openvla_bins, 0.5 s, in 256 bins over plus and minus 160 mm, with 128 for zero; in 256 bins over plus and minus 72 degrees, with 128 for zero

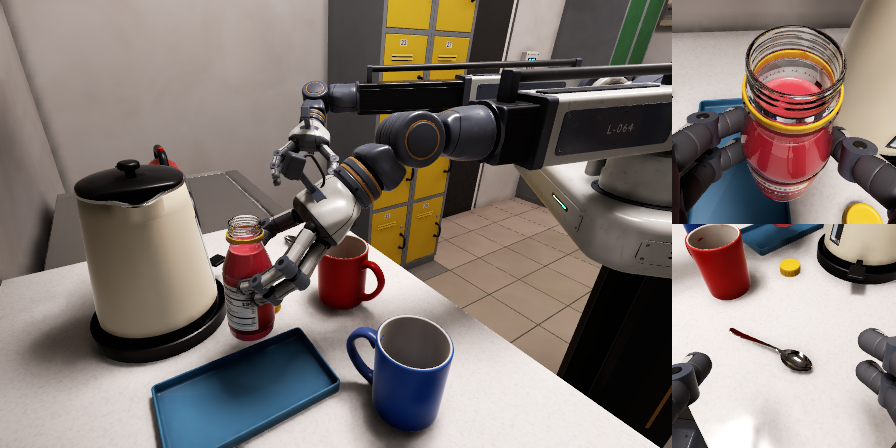R -68 -97 739, -8 85 -51, -100 -6 6, 96, tips 0 -57 146, 12 56 147, -12 56 147. L -98 58 408, -76 65 -5, -41 -41 81, 47, tips 0 34 145, 12 -30 146, -12 -30 146. Camera 364, 2 -90 -44

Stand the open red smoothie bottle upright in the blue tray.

128 128 128 128 128 128 194 128 128 128 128 128 128 128 128 128 129 159 102 128 129 129 65 128 128 128 128 128 128 128 128 128
